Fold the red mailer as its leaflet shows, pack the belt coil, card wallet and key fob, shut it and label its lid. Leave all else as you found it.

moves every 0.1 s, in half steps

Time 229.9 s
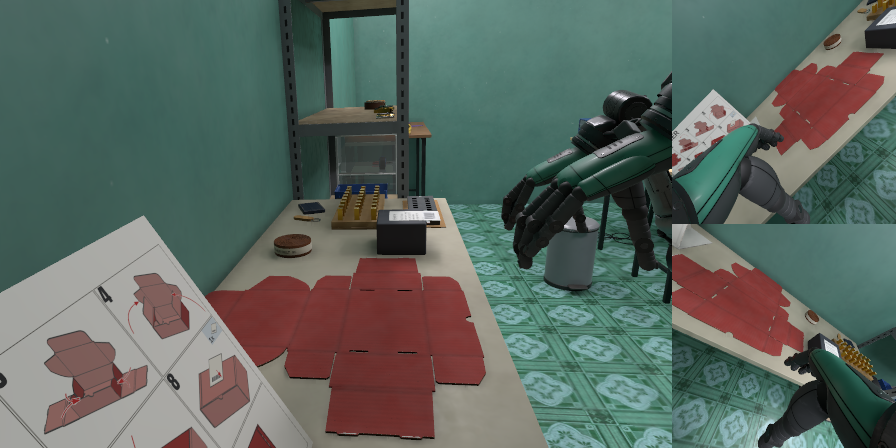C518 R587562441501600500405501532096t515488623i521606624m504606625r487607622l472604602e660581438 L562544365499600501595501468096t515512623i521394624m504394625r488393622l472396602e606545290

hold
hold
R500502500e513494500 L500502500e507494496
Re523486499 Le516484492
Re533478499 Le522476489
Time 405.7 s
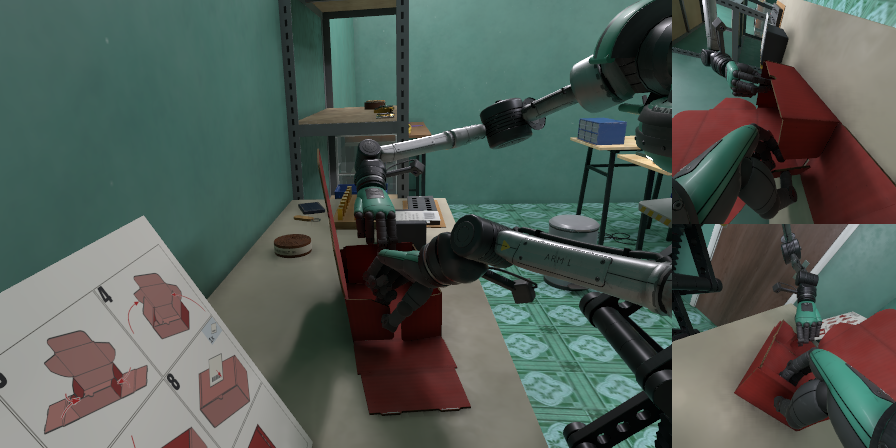C518 R518578455500597476503476403005t514535623i523555624m505555622r490543556l478541551e593525511 L510580401438578503508510401006t518469606i519440607m506456574r490460566l478461559e579531303

Li500504500
Li500504500
Li500504500
Li500504500
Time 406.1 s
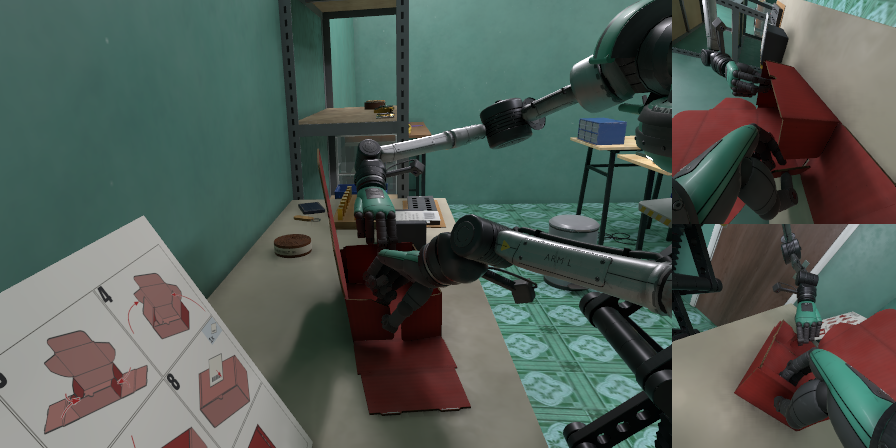C518 R518578455500597476503476403005t514535623i523555624m505555622r490543556l478541551e593525511 L510580401438578503508510401006t518471606i519445608m506457574r490460566l478461559e579531303

Lt500499500i500501500
Lt500493498i501505497m500500499r500500499l501500499
Lt500498500i500502500m500500501r500501500l501500500
Lt500497500i500501500m500500501r500501500
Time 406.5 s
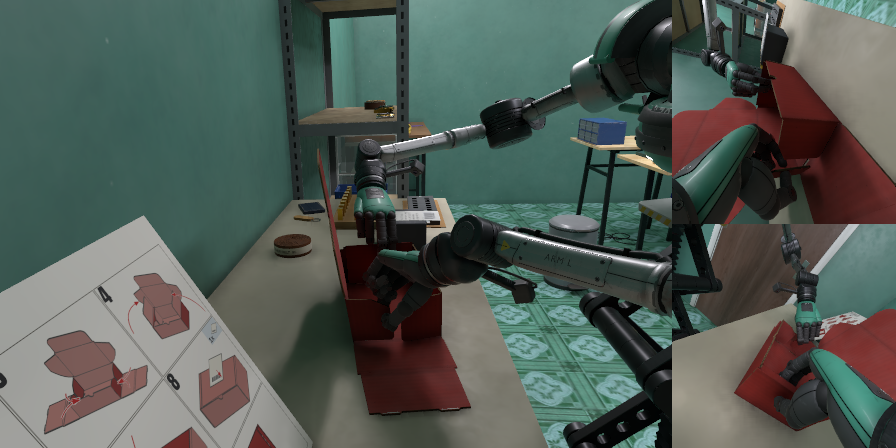C518 R518578455500597476503476403005t514535623i523555624m505555622r490543556l478541551e593525511 L510580401438578503508510401000t518468606i519449606m506456574r490460566l479461559e579531303

Lt501491496i501506496m500500499r500500499l500500499
Lt502482490i503514489m500500497r500500497l500500497
Lt503478485i504518485r500500497
Lt503479486i504517486m500500497r500500497l501500497
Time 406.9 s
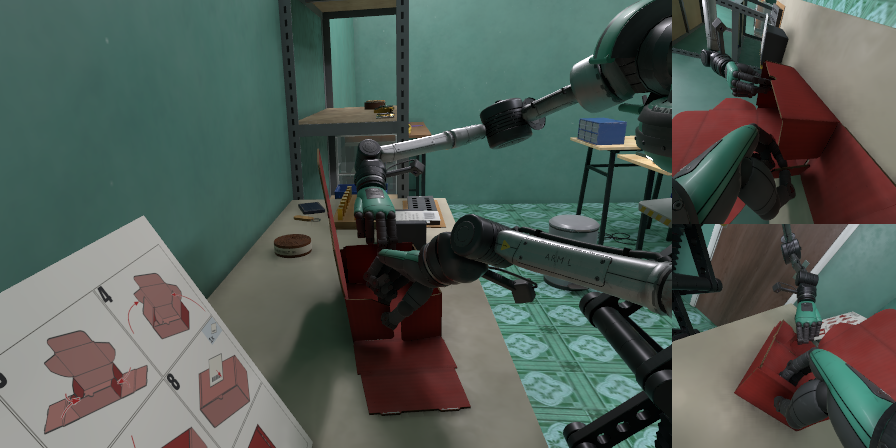C518 R518578455500597476503476403005t514535623i523555624m505555622r490543556l478541551e593525511 L510580402438578503508510401000t518466606i520450606m506455573r490460564l479461557e579531303

Lt503476485i504520485m500500497r500500497
Lm500500497r500500497l501499498
L497502497t503477484i505521484m500500497r500500497l500500498
Li505521483m500500497l500500498
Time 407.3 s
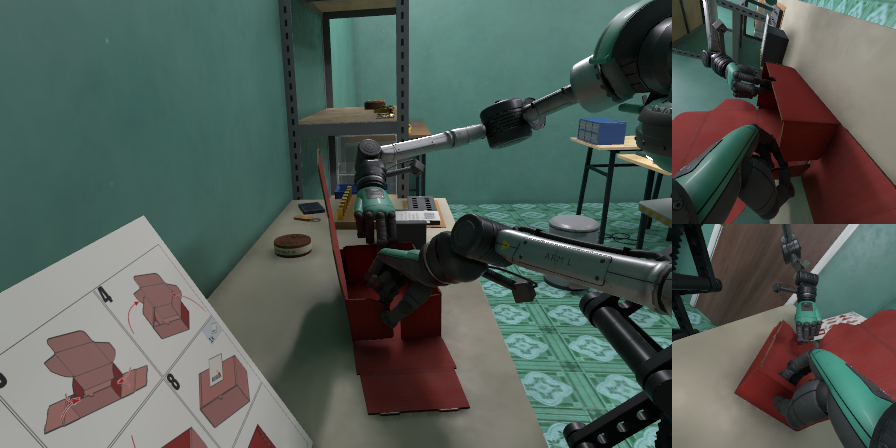C518 R518578455500597476503476403005t514535623i523555624m505555622r490543556l478541551e592525511 L510580402438578503507510401000t517465607i520450607m506455568r490461559l479460554e579531303

Lm500500497r500499497l500500498
L497504497
L500510503m500500497l500499499
L502516509
L505524506m500500497r499499499l500499499
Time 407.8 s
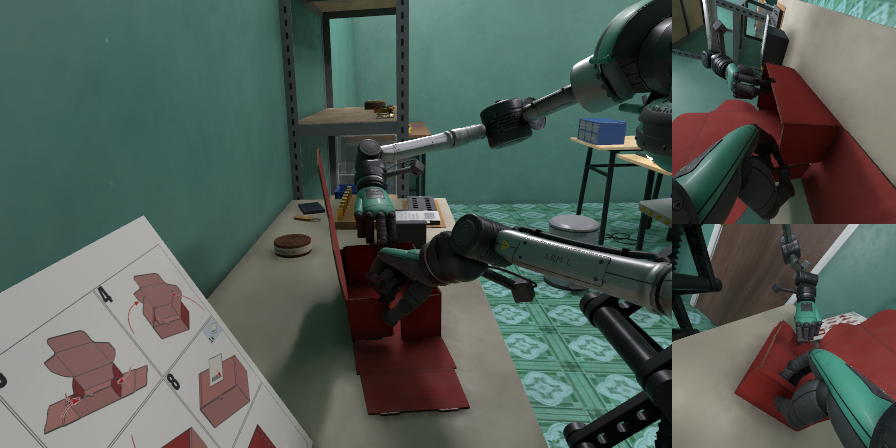C518 R518578455500597476503476403005t514535623i523555624m505555622r490543556l478541551e592525510 L510580403437578504507510401000t517464606i520450607m507455565r490460557l479459552e579531304

L507528502499498498500
R500510500 L506526498
R500516500 Li505521482m500500499r500498499l500499499
R500520500
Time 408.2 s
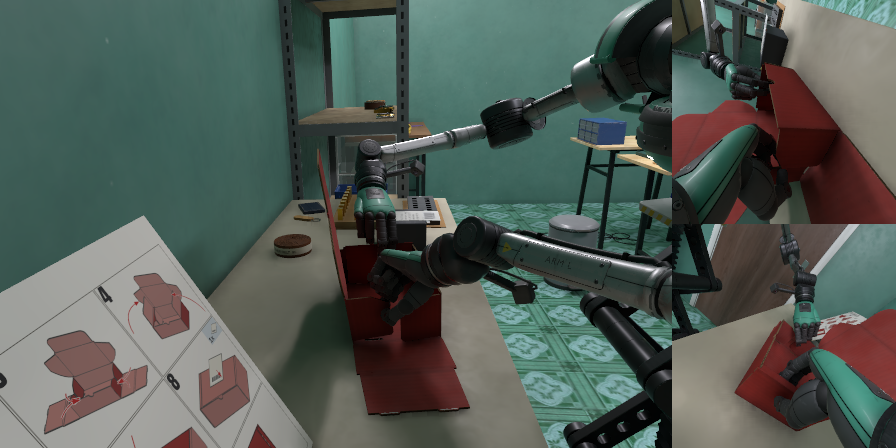C518 R518578455500597476503476403005t514535623i523555623m505555622r490543556l478541551e592525510 L510581404437578503508511401000t514463605i519450608m507455563r490458556l478459551e579533304

R500522500
R500522500
Rt507537479i497484492m500485493
R500522500
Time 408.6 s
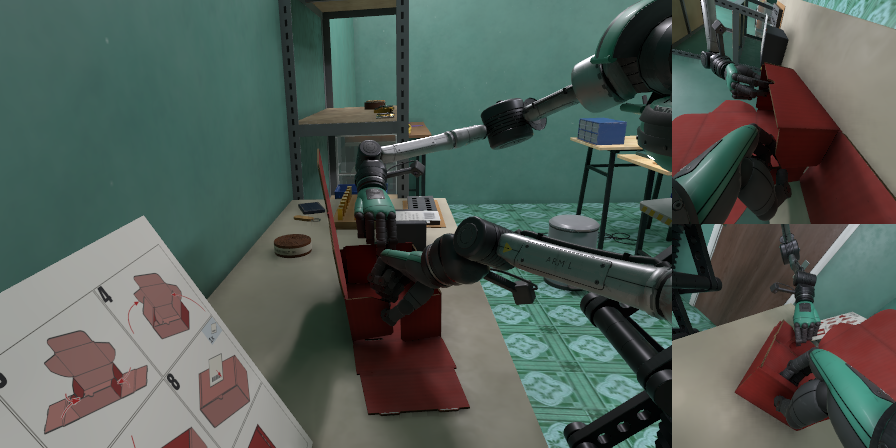C518 R518578455500597476503476403004t514536622i522555623m502555622r490543556l478541551e592525510 L510581404437578503508511401000t514463605i519450608m507455563r490457556l478458551e579533304

hold
hold
Rt506533483i498485493m504486493
Rt505526488i499488495m505490495
R499522498t504518493i500492497m505493497r500500499l500501499
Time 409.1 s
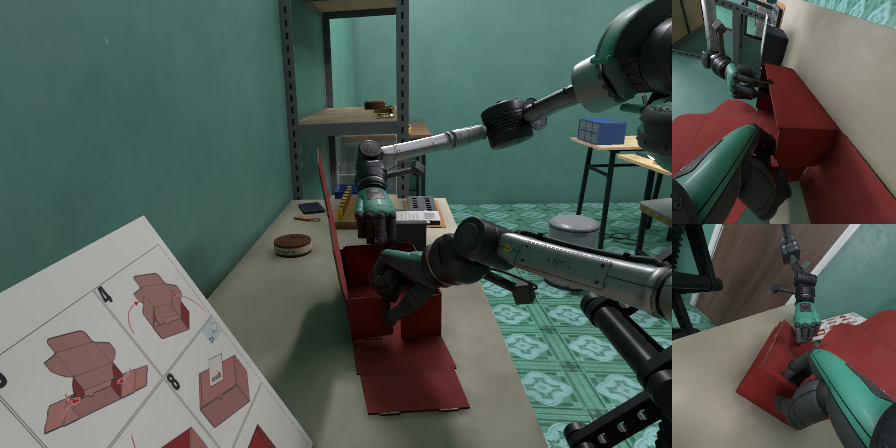C518 R518579456499597476503476403005t514537622i522556624m504557623r490543556l478542551e592525510 L510581404437578503508511401000t514463605i519450608m507455563r490457556l478458551e579533304

Rt503513495i501494498m504495498
R502524496t502510497i500495499m501496499
R502524496t501507498i500496499m500496499l501500500
R502524496t501506499i499497499m500497499
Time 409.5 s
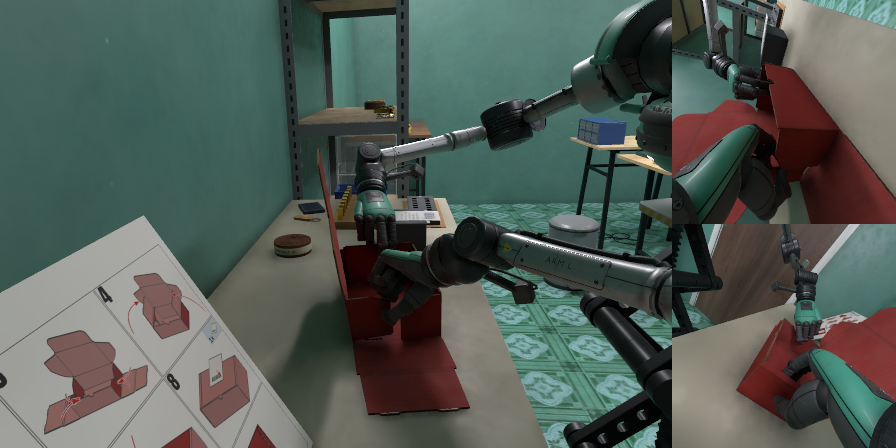C518 R518580455500597476503476403007t515535622i523557625m506558624r490543555l478542550e592525510 L510581404437578503508511401000t514463605i519450608m507455563r490457556l478458551e579533304

R500522497t501506499
Rt501505499i500498499m499498499r500500501
R502524499t501505499
Rm500499500
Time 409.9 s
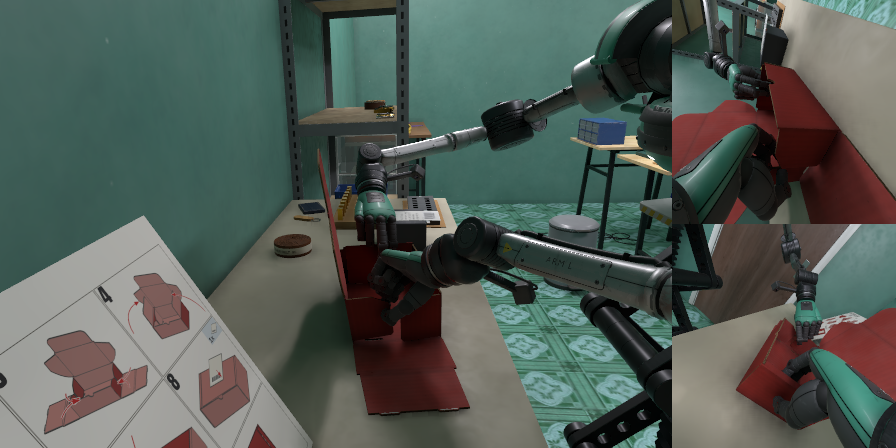C518 R518580455499597475504476403008t515534623i523557624m506557624r490543555l478542550e593526510 L510581404437578503508511401000t514463605i519450608m507455563r490457556l478458551e579533304

Rt500505499
R502524499501500494500t500504499i499499500
R502522499
L494510499
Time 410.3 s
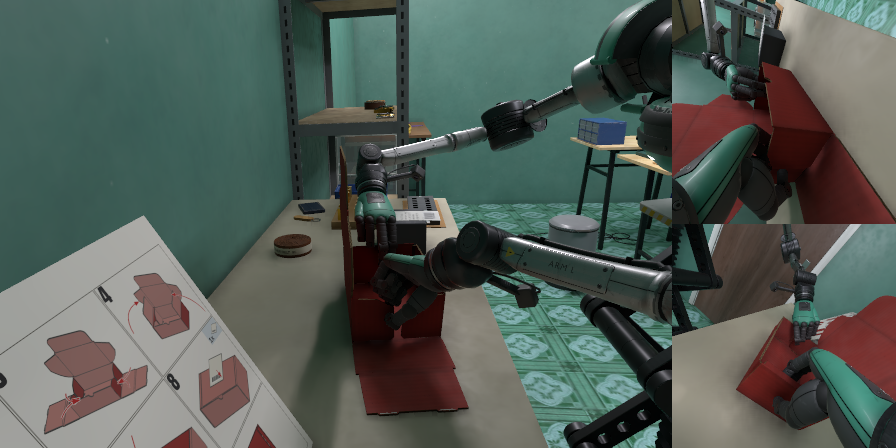C518 R518580455499597475504476403008t515534623i523557624m506557624r490544555l478542550e593526510 L512583404438578503508510401000t515463605i520450608m507455563r490457556l478458551e580533304

hold
hold
hold
hold
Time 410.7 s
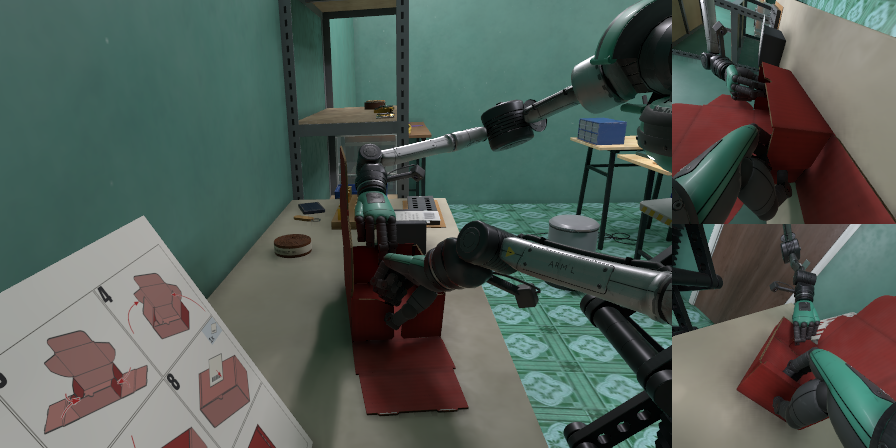C518 R518580455499597476504476403008t515534623i523557624m506557624r490544555l478542550e593526510 L512583404437578503508510401000t515463605i520450608m507455563r490457556l478458551e580533304

hold
hold
hold
hold
